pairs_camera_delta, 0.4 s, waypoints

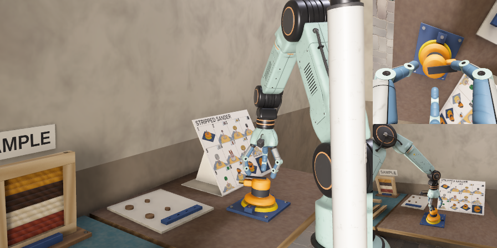R 254 158 1305, -3 98 18, -66 -16 73, 74, tips 0 -45 147, 39 22 146, -39 22 147. Base. Camera 1365, 3 -98 -18

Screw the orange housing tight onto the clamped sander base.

position x=-1 y=+18 z=+3 rotation rx=+1.3 ry=-36.7 rz=-6.7 grip=-1 thumb thumb_x=+0 thumb_y=+0 thumb_z=+0 index index_x=+0 index_y=+0 index_z=+0 middle middle_x=+0 middle_y=+0 middle_z=+0 | base forward=+0 left=+0 turn_left=+0.0
